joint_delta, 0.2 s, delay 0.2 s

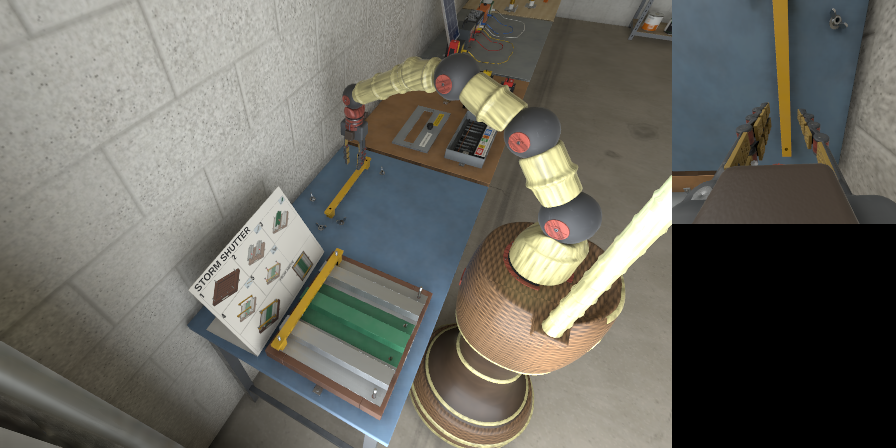R joints 19 45 20 58 0 57 -110, 740 -249 927, -1 0 -100, 100 2 -1, 45. Torso joints 259. Base. Camera 226 769 1834, 34 -57 -75, -87 -49 -3

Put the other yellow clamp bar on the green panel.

R493500506505500487507500 B500500500
